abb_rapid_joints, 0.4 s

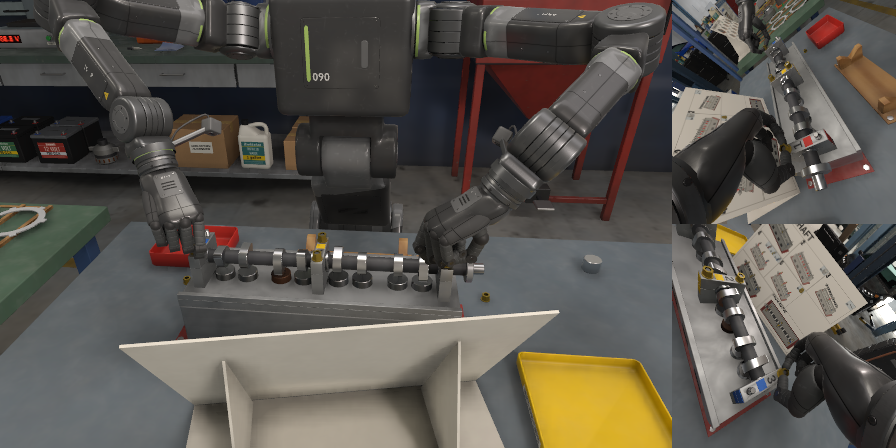R joints 116 49 -137 109 79 -24 28, 475 -189 160, 0 0 -100, 78 63 0, 2, tips 17 34 106, 18 58 108, 7 45 63, -10 42 56, -22 42 51. L joints 96 52 -110 91 126 -51 -59, 473 203 160, -1 0 -100, -15 99 0, 2, tips 18 -34 106, 20 -57 108, 6 -45 63, -10 -43 56, -22 -42 51. Torso joints 343. Base. Camera 1078 128 582, -86 -13 -50, -13 99 -2
T_ROB_R: MoveAbsJ [115.9,48.7,-136.7,109.4,79.3,-24.5,27.6], vmax, fine, tool0;
T_ROB_R: g_MoveTo 2.2;
T_ROB_R: Set_thumb [17.3,34.0,106.1];
T_ROB_R: Set_index [18.3,57.6,108.0];
T_ROB_R: Set_middle [6.8,44.8,62.7];
T_ROB_R: Set_ring [-9.7,42.5,55.7];
T_ROB_R: Set_little [-21.9,41.9,50.5];
T_ROB_L: MoveAbsJ [96.1,52.1,-110.0,90.6,126.0,-51.1,-59.4], vmax, fine, tool0;
T_ROB_L: g_MoveTo 2.1;
T_ROB_L: Set_thumb [18.3,-34.0,106.1];
T_ROB_L: Set_index [20.0,-57.4,108.1];
T_ROB_L: Set_middle [6.5,-44.8,62.9];
T_ROB_L: Set_ring [-10.0,-42.5,55.8];
T_ROB_L: Set_little [-22.0,-41.9,50.9];
Set_torso [342.7];
Set_base [0.0,0.0,0.0];

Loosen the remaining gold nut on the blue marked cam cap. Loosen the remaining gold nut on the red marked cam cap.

T_ROB_R: MoveAbsJ [104.9,51.7,-122.1,99.8,114.4,-34.1,-29.5], vmax, fine, tool0;
T_ROB_R: g_MoveTo 0.0;
T_ROB_R: Set_thumb [18.7,43.6,101.6];
T_ROB_R: Set_index [20.4,46.7,102.3];
T_ROB_R: Set_middle [6.8,44.9,62.7];
T_ROB_R: Set_ring [-9.8,42.6,55.6];
T_ROB_R: Set_little [-21.3,41.1,51.1];
T_ROB_L: MoveAbsJ [106.1,54.6,-123.4,101.7,111.0,-33.1,-25.3], vmax, fine, tool0;
T_ROB_L: g_MoveTo 0.3;
T_ROB_L: Set_thumb [19.0,-44.0,100.8];
T_ROB_L: Set_index [20.4,-47.4,102.4];
T_ROB_L: Set_middle [6.5,-44.8,62.8];
T_ROB_L: Set_ring [-10.5,-42.0,56.3];
T_ROB_L: Set_little [-21.6,-41.9,50.7];
